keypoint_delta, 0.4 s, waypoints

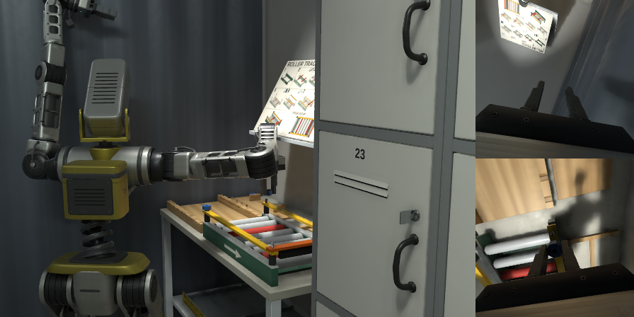R 106 409 1794, 2 100 1, 89 -3 45, 27. L -445 -207 1925, 90 28 34, -38 13 91, 41. Camera 551, 0 16 99, 100 1 0

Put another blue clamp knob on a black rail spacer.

R493507515524499512476501487 L500500500500500500500500500
